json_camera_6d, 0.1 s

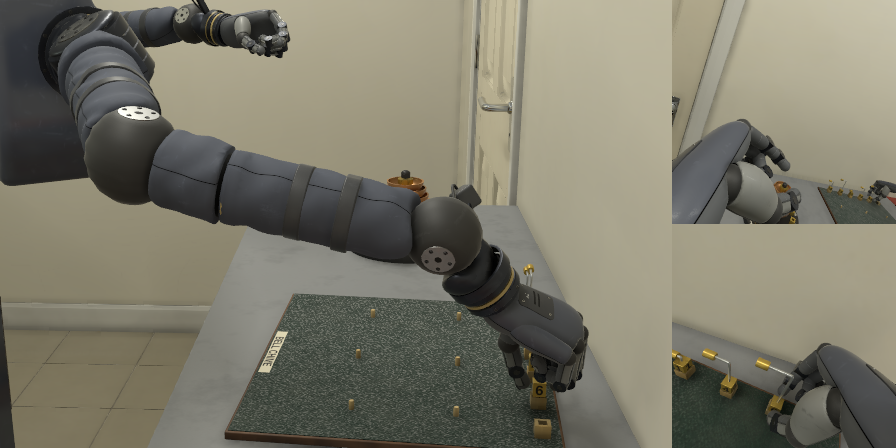R 215 163 1019, 5 80 59, 99 4 -13, 9, tips 15 30 124, 15 64 126, 7 44 74, -10 40 66, -22 39 59. L -112 -305 1653, 31 59 -74, -93 37 -9, 11, tips 15 -28 124, 15 -65 126, 6 -43 74, -10 -40 67, -21 -39 59. Base. Camera 491, 0 -96 -29
{"right": {"position": [0.215, 0.163, 1.019], "rotation": [0.131, -0.592, 0.795, 0.990, 0.040, -0.133], "gripper": 0.009, "thumb": [0.015, 0.030, 0.124], "index": [0.015, 0.064, 0.126], "middle": [0.007, 0.044, 0.074], "ring": [-0.010, 0.040, 0.066], "little": [-0.022, 0.039, 0.059]}, "left": {"position": [-0.112, -0.305, 1.653], "rotation": [-0.222, -0.716, -0.662, -0.926, 0.367, -0.087], "gripper": 0.011, "thumb": [0.015, -0.028, 0.124], "index": [0.015, -0.065, 0.126], "middle": [0.006, -0.043, 0.074], "ring": [-0.010, -0.040, 0.067], "little": [-0.021, -0.039, 0.059]}, "base": [0.000, 0.000, 0.000]}

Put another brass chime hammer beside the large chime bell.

{"right": {"position": [0.214, 0.166, 1.022], "rotation": [0.131, -0.592, 0.795, 0.990, 0.040, -0.134], "gripper": 0.009, "thumb": [0.015, 0.030, 0.124], "index": [0.016, 0.063, 0.126], "middle": [0.007, 0.044, 0.074], "ring": [-0.009, 0.040, 0.066], "little": [-0.021, 0.039, 0.059]}, "left": {"position": [-0.112, -0.305, 1.653], "rotation": [-0.222, -0.716, -0.662, -0.926, 0.367, -0.087], "gripper": 0.012, "thumb": [0.015, -0.029, 0.124], "index": [0.015, -0.065, 0.125], "middle": [0.006, -0.044, 0.074], "ring": [-0.010, -0.040, 0.066], "little": [-0.021, -0.039, 0.059]}, "base": [0.000, 0.000, 0.000]}
